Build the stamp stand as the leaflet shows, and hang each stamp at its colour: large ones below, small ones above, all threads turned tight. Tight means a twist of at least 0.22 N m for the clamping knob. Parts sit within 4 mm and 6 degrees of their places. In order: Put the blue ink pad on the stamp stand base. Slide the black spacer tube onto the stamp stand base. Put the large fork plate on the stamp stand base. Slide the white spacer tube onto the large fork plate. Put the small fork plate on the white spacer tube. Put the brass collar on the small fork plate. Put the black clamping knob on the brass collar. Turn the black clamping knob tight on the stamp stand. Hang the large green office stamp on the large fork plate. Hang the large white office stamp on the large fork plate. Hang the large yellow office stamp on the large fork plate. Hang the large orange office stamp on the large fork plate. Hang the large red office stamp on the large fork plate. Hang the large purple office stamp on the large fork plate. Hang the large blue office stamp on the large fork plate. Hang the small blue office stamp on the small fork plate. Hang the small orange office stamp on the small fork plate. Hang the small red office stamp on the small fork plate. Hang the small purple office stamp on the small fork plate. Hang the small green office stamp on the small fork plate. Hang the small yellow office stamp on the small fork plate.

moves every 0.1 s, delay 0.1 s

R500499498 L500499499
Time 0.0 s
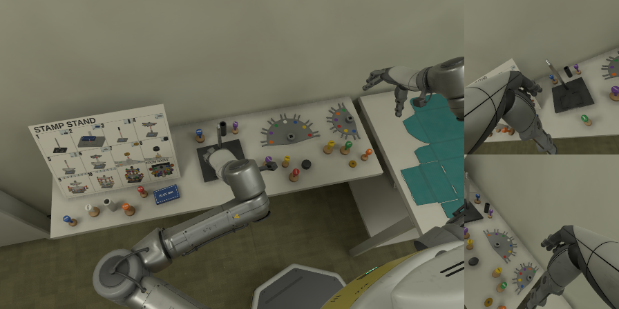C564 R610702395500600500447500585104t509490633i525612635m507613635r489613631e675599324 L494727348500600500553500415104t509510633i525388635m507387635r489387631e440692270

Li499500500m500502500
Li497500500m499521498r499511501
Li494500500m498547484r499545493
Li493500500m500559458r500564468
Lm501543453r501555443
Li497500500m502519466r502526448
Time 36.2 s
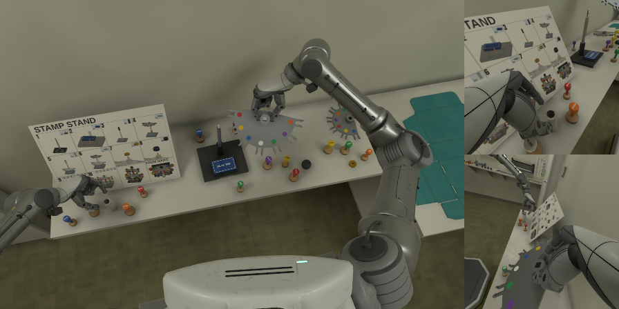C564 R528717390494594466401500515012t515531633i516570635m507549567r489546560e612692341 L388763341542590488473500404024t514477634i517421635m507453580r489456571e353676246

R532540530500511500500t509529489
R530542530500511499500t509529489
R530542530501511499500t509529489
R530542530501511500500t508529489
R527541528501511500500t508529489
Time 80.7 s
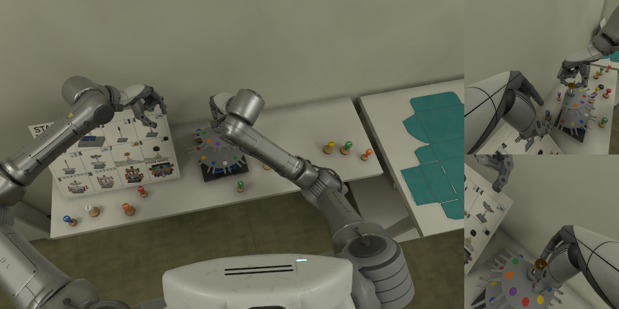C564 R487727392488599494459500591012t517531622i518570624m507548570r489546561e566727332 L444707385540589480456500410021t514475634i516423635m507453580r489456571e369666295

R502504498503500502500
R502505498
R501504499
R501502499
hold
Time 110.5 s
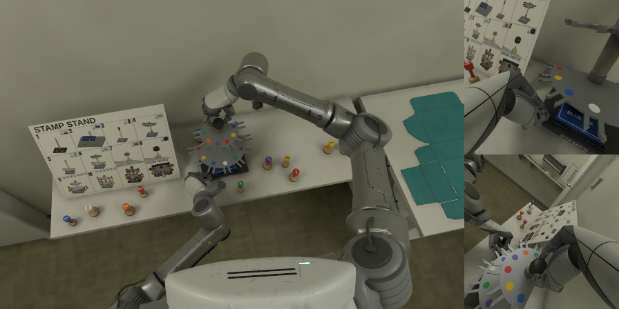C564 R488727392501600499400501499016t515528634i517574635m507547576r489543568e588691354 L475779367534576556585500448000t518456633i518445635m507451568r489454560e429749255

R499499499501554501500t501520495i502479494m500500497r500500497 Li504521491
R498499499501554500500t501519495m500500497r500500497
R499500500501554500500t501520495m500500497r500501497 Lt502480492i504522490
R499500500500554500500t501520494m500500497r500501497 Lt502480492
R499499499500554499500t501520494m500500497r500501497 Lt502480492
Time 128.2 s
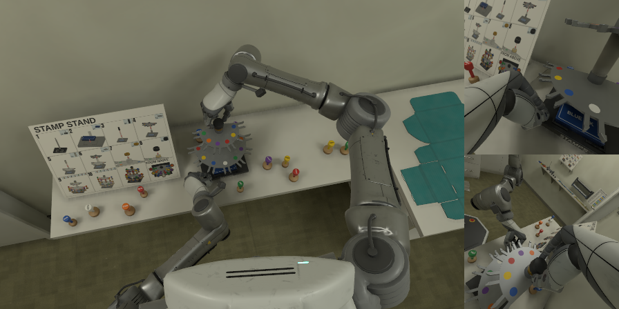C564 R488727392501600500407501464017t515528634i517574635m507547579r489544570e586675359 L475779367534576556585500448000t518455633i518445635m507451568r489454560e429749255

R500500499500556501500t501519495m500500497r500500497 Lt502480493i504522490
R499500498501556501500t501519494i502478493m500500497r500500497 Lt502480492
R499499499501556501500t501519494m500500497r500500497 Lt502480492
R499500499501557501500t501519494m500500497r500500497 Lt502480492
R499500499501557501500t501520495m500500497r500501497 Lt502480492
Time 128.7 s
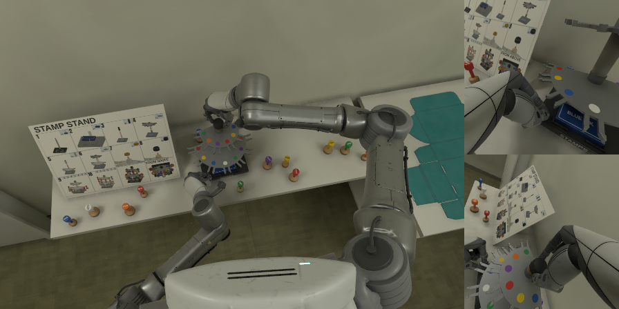C564 R488728392500600499425501566016t515528634i516573635m507547573r489544565e593685354 L475779367534576556585500448000t518455634i519445636m507451568r489454560e429749255

R499499499501557500500t501520495m500500497r500501497 Lt502480492
R499499500500556499500t501520495m500500497r500501497 Lt502480492
R498499500501552499500t501520494m500501497r500501498e452517503 Lt502480492
R499499500501533499500t501520494i503479494 Lt504481492i504522490
Rt501521494i503480494r499502499 Lt504482492i504521490
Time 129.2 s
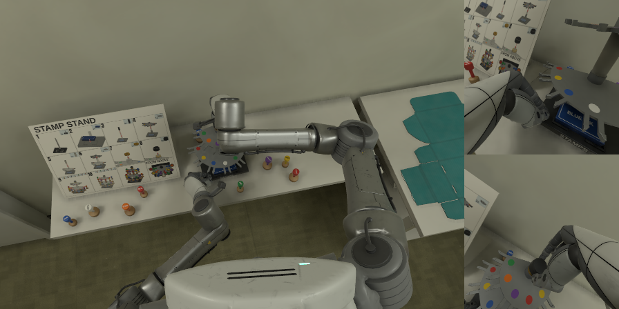C564 R488728392498600500499500600016t515528634i516573635m507548569r489545561e575696354 L475779367534576556585500448000t518455634i518445636m507451568r489454560e429749255

Rt501521494 Lt504483492
Rt501518495i503483495 Lt504482492
Rt500510498i501490498
R499499500500499499500t500503499i500497499
R499500500500495499500t500499500i499500500r500499500
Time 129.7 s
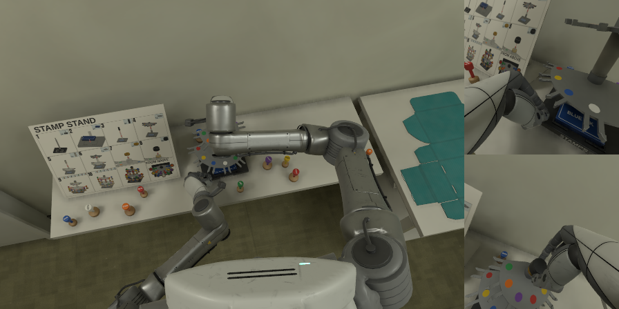C564 R488727392499600500503500600017t515527634i516573635m507548568r488547560e574696354 L475779367534576556585500448000t518455633i518445635m507451568r489454560e429749255

R499500499500487500500i500501500
R500500499500477500500 Lt502480493i504522491
R500500500500463500500t500499500i501501500 Lt502480493
R500500500500451501500t500497500i501503500 Lt502480492
R501500500500446501500t499496500i500505500m500499504r501499504e541474499 Lt501487495i503515494
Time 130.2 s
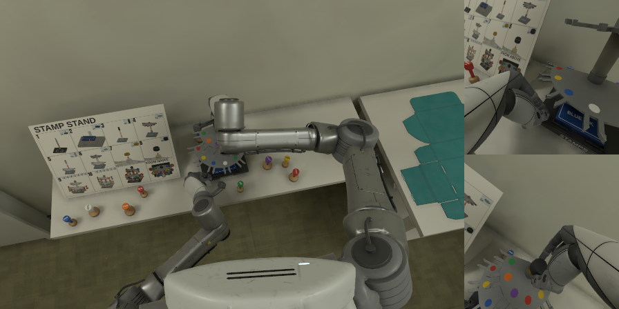C564 R487728392501600500454501589021t514524634i516576635m507548568r488546560e586691354 L475779367534576556585500448000t518455634i518445635m507451568r489454560e429749255

R501499500500445501500i500504500m500499506r501498506 Lt501486495i502516494m500500502r500500501
R501499500499445501500t500498500m500500506r501497507 Lt502480492i503522490
R500499500499445502500t501504500i500497500m499500509r500499508 Lt502481492m500500501
R500499501499446502500t501506500i500494500 Lt502480492m500500499
R499498501499451501500i500495500 Lt502480492
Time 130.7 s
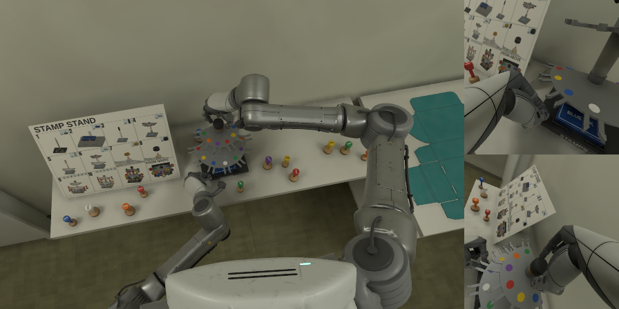C564 R488728392501600500402501522023t514523634i516578635m507547577r489543569e593674357 L475779367534576556585500448000t518455633i518445636m507452569r489454561e429749255

R498497500499471501500t501505500i500499500 Lt502481492r500500499
R498498499499495501500t501504500 Lt502481492
R500500499499522500500t500504499i500495499 Lt502480492
R500500499499541500500t501512497i501486497m500500497r500500497e515512492 Lt502480492
R499500498500550500500t501519494i502479494 Lt502481492
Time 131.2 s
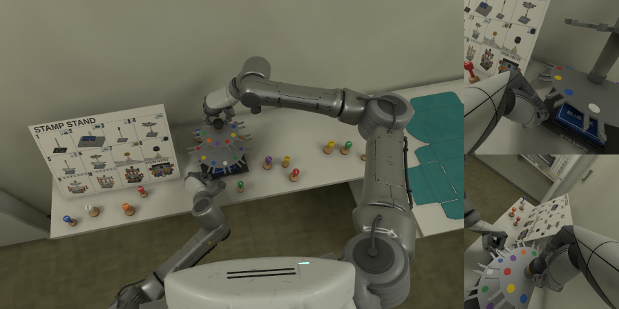C564 R488728392501600500400501508017t515528634i517576636m506547580r489544571e594673357 L475779367534576556585500448000t518454633i518445636m507452568r489454560e429749255

R498500498500552501500t502520494i503478494m500500496r500500497 Lt502481492
R498500499501553501500t501520494i503478493m500500497r500500497 Lt502481492
R498499499501553500500t501520494i503478494m500500497r500500497 Lt502481492
R498499499501552499500t501520494m500500497r500500497 Lt502481492
R498499500500552499500t502520494m500500497r500500497 Lt502481492
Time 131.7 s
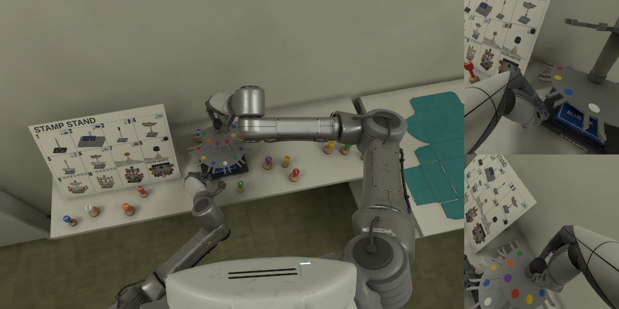C564 R488728392499600499445500583016t515529634i517574635m507547575r489544566e588688355 L475779367534576556585500448000t518454633i518445636m507452568r489454560e429749255

R498499500500552499500t502521494i503479494m500500497r500501497 Lt502481492
R498499500501548499500t501515496i502486496r500500498e452516502 Lt502481492
R498499499501529499500t500505499i500496499m500500501r500500501 Lt502481492
R498500500501507499500t500501500i499501500m500500502 Lt502481492
R499500500500489499500t500500499i500501500r500500502 Lt502481492
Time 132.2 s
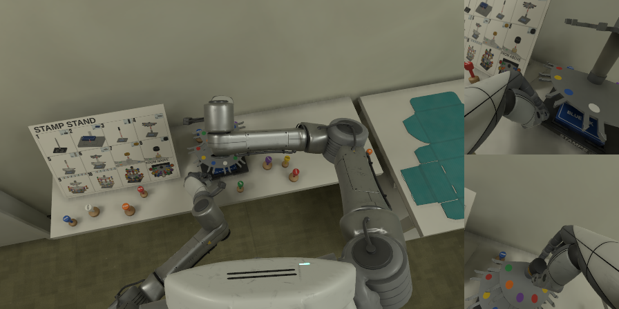C564 R488728392499600500511501599017t515527634i517574635m507547572r489544564e573694355 L475779367534576556585500448000t518455633i518445636m507452568r489454560e429749255

R499499500500477499500t500500499i500501500 Lt502481492
R500500500500461500500i500501500e536484500 Lt502481492
R500500500500449500500t500498500i500503500 Lt502481492
R501499500500442500500t499497500i500504500 Lt502481492
R501499500500441501500t499496501i500503500 Lt502481492
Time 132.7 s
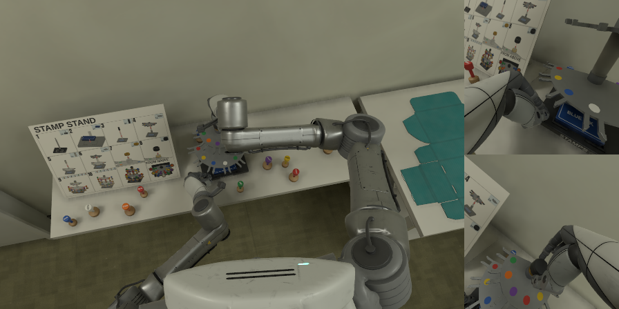C564 R487728392501600500453501588021t514525634i517577635m507547573r489544565e588686355 L475779367534576556585500448000t518455633i518445636m507452568r489454560e429749255

R501499500500442502500m500500502r500500502 Lt502481492
R500499500499444502500t500501500i499498500m500500507r500499506e512459507 Lt502481492
R500499501499446501500t501506500i500495500 Lt502481492
R499498501499449501500i500495500r500500504 Lt502481492
R498498500499465502500i500494500e484486508 Lt502481492
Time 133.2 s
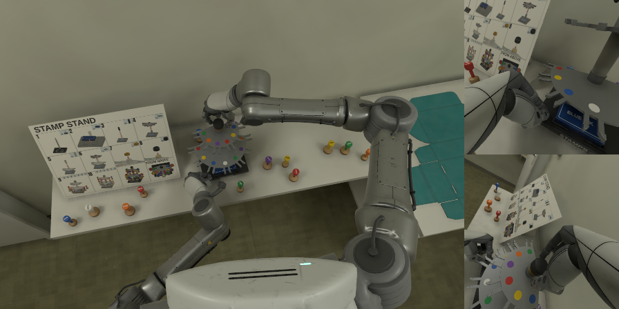C564 R488728392501600501400501509021t514525634i516577636m507547580r489543571e592669359 L475779367534576556585500448000t518455633i518445636m507452568r489454560e429749255

R498498499499486502500t501504500i500499500 Lt502481492
R500499500499513500500t500505499i500495499 Lt502481492
R500500499499534499500t501513497i502488497m500500497r500500497 Lt502481492
R499500498500546500500t502520494i503479494 Lt502481492
R499500498500550501500t502520494i503478493m500500496r500500497 Lt502481492
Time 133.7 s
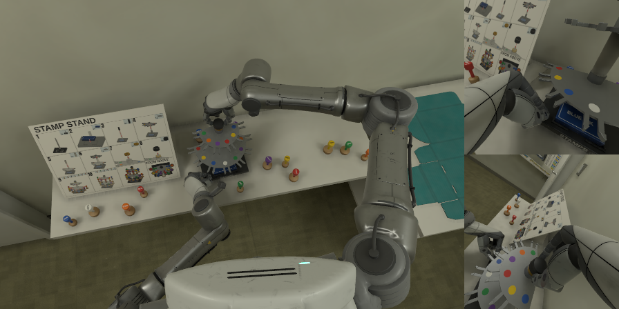C564 R488728392501600499401501517016t515528634i517575636m507547579r489544570e594669358 L475779367534576556585500448000t518455633i518445636m507452568r489454560e429749255

R499500498500552501500t501521494i502478493m500500497r500500497 Lt502481492
R498499499500553500500t501520494m500500497r500500497 Lt502481492
R498499499501553500500t502520494m500500497r500500497 Lt502481492
R498499500501552500500t501520494m500500497r500500497 Lt502481492
R498499500501552499500t501521494i503479494m500500497r500501497e457518506 Lt502481492
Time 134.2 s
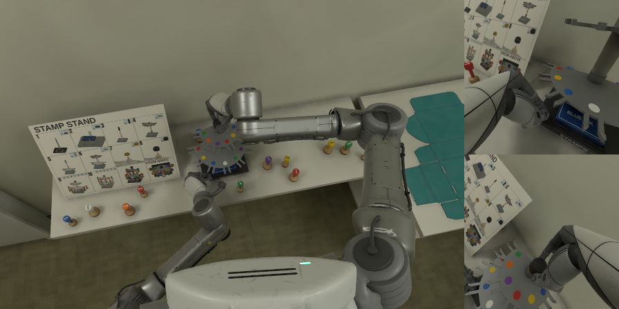C564 R488728392499600499460501592016t515529634i516574635m507547573r489544565e587683356 L475779367534576556585500448000t518455633i518445636m507452568r489454560e429749255

R498499500500553499500t501521494m500500497r500501497e451511507 Lt502481492
R498499500501540499500t502522494m500500497r500501497 Lt502481492
R498499500501520498500t502521494m500500497r500501498 Lt502481492
Rt502522494i503480494m500501498 Lt502481492
R499499500t502522493m500501498r500502499 Lt502481492
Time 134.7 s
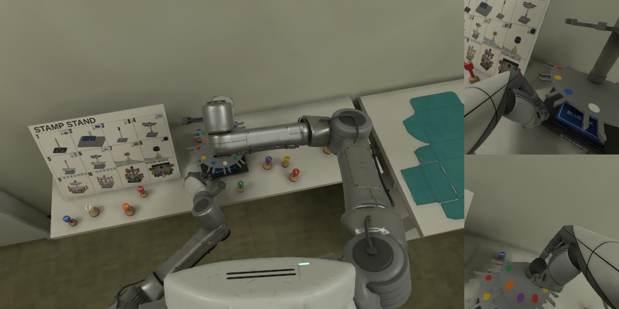C564 R488728392499600500513501599016t515528634i516573635m507547569r489545561e573687358 L475779367534576556585500448000t518454633i518445636m507452568r489454560e429749255

R499499500500501500500t502521494i503481495 Lt502481492
R499499500500500500500t500510498i501491498r500501500 Lt502481492
R499499500500498500500t500499500i499500500m500499501r500499501 Lt502481492
R499499500501491500500 Lt502481492
R499500500501483500500i500501500 Lt502481492
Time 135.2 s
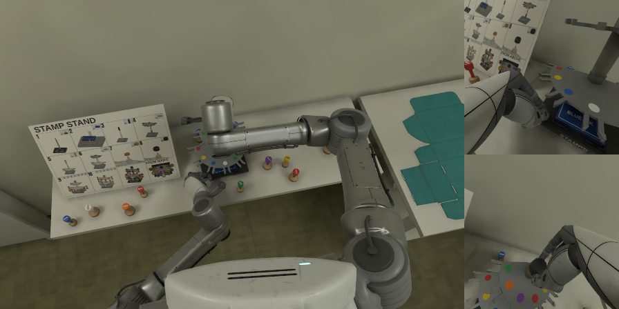C564 R488728392499600500508500600019t514526634i516574635m507548568r489546561e574687358 L475779367534576556585500448000t518455633i518445636m507452568r489454560e429749255

R500500500500470500500t500500499 Lt502481492
R500500499499457500500t500499500i501502500e539484497 Lt502481492
R501500499500448500500t499495500i500505500m500500501r500499501 Lt502481492
R501499500500445501500t499495500i500505500m500499506r500498505 Lt502481492
R500499500500445501500t500497500i500503500m500499507r500498507e530469498 Lt502481492
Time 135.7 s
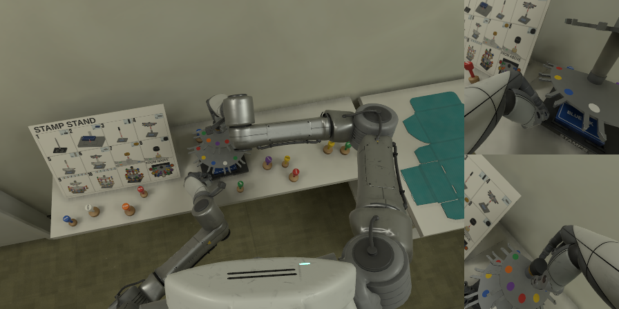C564 R488728392501600500438501579025t514522634i516579636m507547570r489545563e591679357 L475779367534576556585500448000t518455633i518445636m507452568r489454560e429749255

R500499500499445501500t500501500i500499500m500500510r500499509 Lt502481492
R500499500499447501500t501506500i500495500 Lt502481492
R500498501499450502500i500495500 Lt502481492
R499498501499460502500t501505500i500494500e486477508 Lt502481492
R498498500499479502500t501504500i500499500 Lt502481492
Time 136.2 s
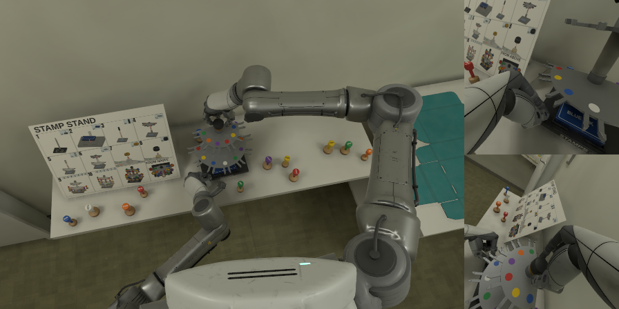C564 R488728392500600500400500503019t515526634i516576636m507547580r489544572e592662360 L475779367534576556585500448000t518455633i518445636m507452568r489454560e429749255

R499498500499501500500 Lt502481492
R500499500499523499500t500505499i500493499r500500499e507493498 Lt502481492
R500499499500537500500t501513497i502484496m500500497r500500497 Lt502481492
R499500498500545501500t501519494i503476493 Lt502481492
R499500498500550501500t501519494m500500496r500500497 Lt502481492
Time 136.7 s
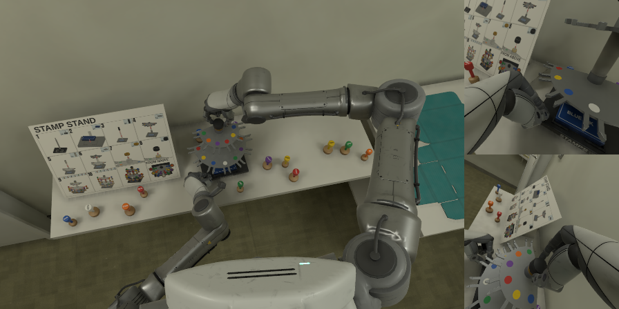C564 R488728392500600499412500548016t515529634i517574635m507547578r489544569e595663358 L475779367534576556585500448000t518455633i518445636m507452568r489454560e429749255

R498500499500552500500t501520494i503477493m500500497r500500497 Lt502481492
R498500499501553500500t501520494m500500497r500500497 Lt502481492
R497500499501553500500t502520494m500500497r500500497e467525505 Lt502481492
R497500498500553500500t502521494m500500497r500500497 Lt502481492
R497500499500553499500t502521494m500500497r500501497 Lt502481492
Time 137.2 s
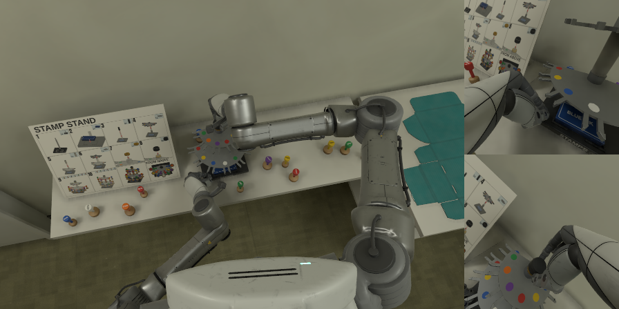C564 R488728392498600499485501599016t515528634i517573635m507547573r489544564e584677359 L475779367534576556585500448000t518454633i518445636m507452568r489454560e429749255

R497500499500551499500t502522494i502480494m500500497r500501497e450516505 Lt502481492
R498499499501534498500t502522494m500500497 Lt502481492
R498499499501515498500t502522494m500500497r500501498 Lt502481492
Rt502522494m500501498 Lt502481492
Rt502523494m500501498r500501499 Lt502481492
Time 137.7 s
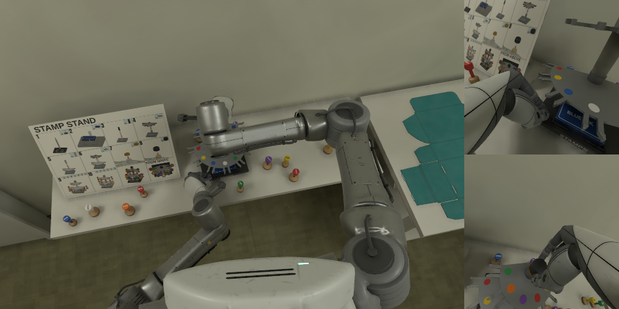C564 R488728392499600500523500597017t515527634i517572635m507548569r489545561e571681360 L475779367534576556585500448000t518455633i518445636m507452568r489454560e429749255

Rt502518495i502484495m500501499r500501499 Lt502481492
R500500499500500500500t501507499i501494499m500499500r500501500 Lt502481492
R500500499500497500500t500499500i500501500m500499501r500499501 Lt502481492
R500500500500489500500r500499501 Lt502481492
R499500500500480499500t500499500i499500500 Lt502481492
R500500499500471500500t500499500i500501500 Lt502481492
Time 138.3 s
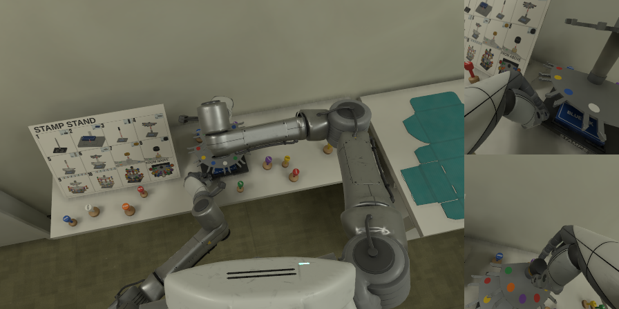C564 R488728392499600500513500599019t514525634i517574635m507547569r489545561e575680360 L475779367534576556585500448000t518455633i518445636m507452568r489454560e429749255

R500499499500463500500t501505499i500497499m500500511r500498510e534486497 Lt502481492
R501499500500459500500t502518496i502483496m500500509r500499508 Lt502481492
R500499500500460501500t503530491i504471491m500500504r500500503 Lt502481492
R500500499500473501500t504534488i505468488m500500497r500500497 Lt502481492
Rt503533488i505468487r500500497 Lt502481492
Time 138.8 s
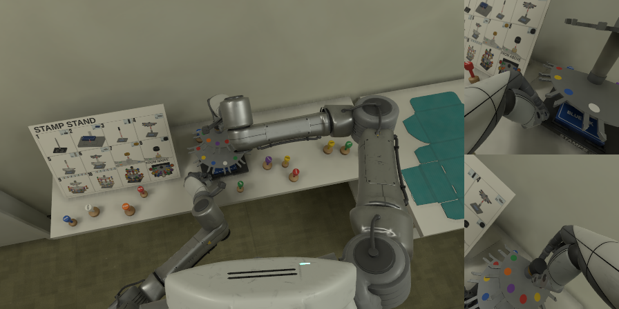C564 R488728392500600500452500588015t515529634i517573635m507547576r489544568e589674358 L475779367534576556585500448000t518455633i518445636m507452568r489454560e429749255

R498500499499498501500t503532488i501467487m500500497r500500497 Lt502481492
Rt503532488i495468486m500500497r500501497 Lt502481492
R499499500500502500500t504533488i501468487m500500497 Lt502481492
R500499500500504500500t505533488m500500497r500501497 Lt502481492
R499500500500511500500t505533488m500501497 Lt502481492
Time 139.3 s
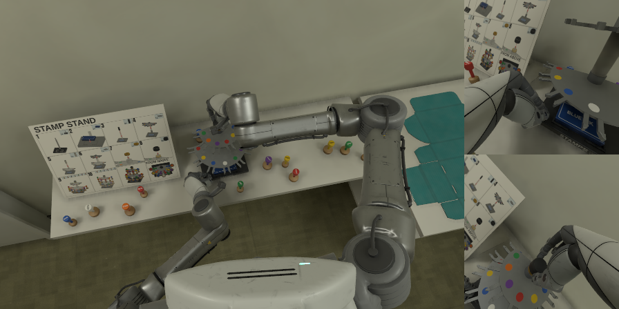C564 R487728392500600500450500586015t515529634i516573635m507547571r489545563e589674358 L475779367534576556585500448000t518455633i518445636m507452568r489454560e429749255

R501500500500521500500t505533487r500501498e486505503 Lt502481492
R501499500500527500500t505533487r500501499 Lt502481492
R500500500500528499500t505533487m500501499 Lt502481492
R500500500500528499500t505533487 Lt502481492
R500499500500528499500t505533487 Lt502481492
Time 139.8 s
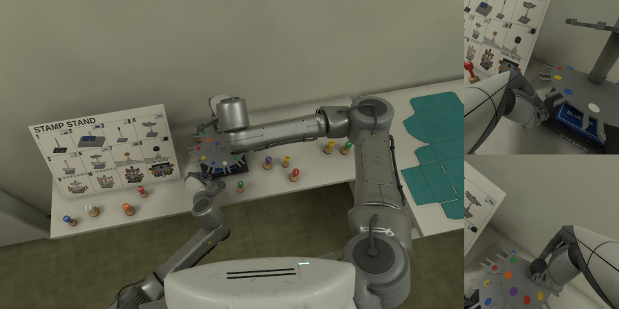C564 R487728392499600499484500599016t515529634i517573635m507548568r489546561e580678360 L475779367534576556585500448000t518455633i518445636m507452568r489454560e429749255

R500500500500528499500t504533487 Lt502481492
R500500500500527499500t505534487e473507502 Lt502481492
R500499499500518499500t505534487 Lt502481492
Rt505534487 Lt502481492
Rt505534487 Lt502481492
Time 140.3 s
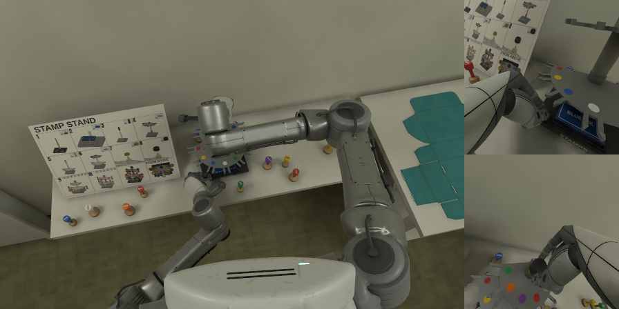C564 R488728392499600500523500597016t515528634i518573635m507549568r489546561e571681360 L475779367534576556585500448000t518455633i518445636m507452568r489454560e429749255

R500500500500501500500t505534487 Lt502481492
Rt504528491i503474491 Lt502481492
R500499500500500500500t501511498i500490498 Lt502481492
R499500500500498500500t500499500i499500500 Lt502481492
R499500500i499501500 Lt502481492
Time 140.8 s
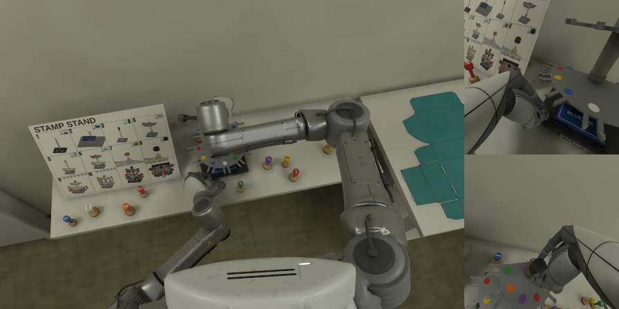C564 R488728392499600500521500598018t515527634i518573636m507549568r489546561e571681360 L475779367534576556585500448000t518455633i518445636m507452568r489454560e429749255

R500500499500498500500 Lt502481492
R500500499500492500500t500500499i500501500 Lt502481492
R500500500500482500500t500498500i500502500 Lt502481492
R499499500500471500500t499493500i500506500m500499503r500499503 Lt502481492
R500499500500463500500t500500501i499499500m499498512r500497511e535486497 Lt502481492
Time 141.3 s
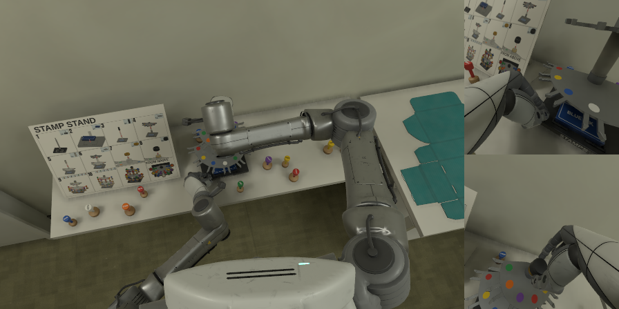C564 R488728392500600500498500600023t514524634i518577636m507548568r489546561e578679360 L475779367534576556585500448000t518455633i518445636m507452568r489454560e429749255

R500500499500458500500t501505500i499495499 Lt502481492
R500499499500459501500t501506500i499495500r500499507 Lt502481492
R500499499500473501500t501506500i499495500m500501503 Lt502481492
Rt500504499i500496499 Lt502481492
Rt501517496i502483495m500501498r500500498 Lt502481492
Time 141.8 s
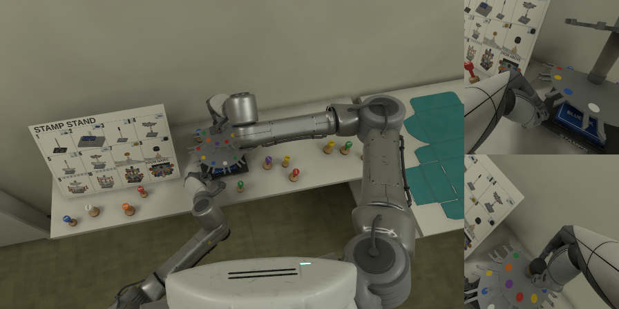C564 R488728392500600500448500585017t515527634i516575636m507547580r489543571e590674358 L475779367534576556585500448000t518455633i518445636m507452568r489454560e429749255

R499500500500501501500t503528490i505471489m500500496r500500497 Lt502481492
R499500500500502501500t503533488i505467487r500500497 Lt502481492
R499499500500503500500t503533488m500500497r500500497 Lt502481492
R498499499500511500500t503532488m500500497r500500497e490500503 Lt502481492
R496499498499520500500t504532488i495468487m500500497r500500497 Lt502481492
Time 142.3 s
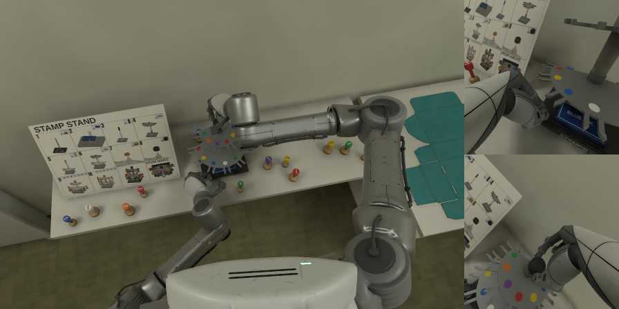C564 R489728392500600500458500591014t515529634i529571635m507547574r489543566e589674358 L475779367534576556585500448000t518454633i518445636m507452568r489454560e429749255

R496499497500525500500t505533488m500500497r500500497 Lt502481492
R496499498500526500500t505532488m500500497r500501497 Lt502481492
R498500499500527500500 Lt502481492
R499500499500528499500t506534487i506469488m500500497r500501497 Lt502481492
R499499499500529499500e471508503 Lt502481492
